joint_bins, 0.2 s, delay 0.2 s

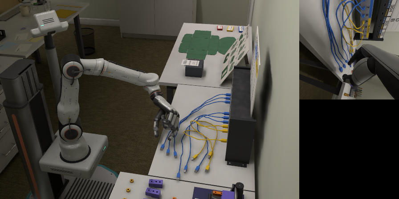R joints -30 4 114 -88 83 24, 557 24 53, -9 -76 -64, 99 -12 0, 26, tips 21 33 176, 21 100 178, 9 62 105, -14 57 93, -31 55 85. Torso joints 237. Base. Camera 846 -1270 1144, -22 81 -55, 97 24 -3

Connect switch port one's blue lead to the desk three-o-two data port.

131 127 132 128 121 133 16 128 132 127 129 125 127 128 128 127 128 128 127 128 128 127 128 128 128 128
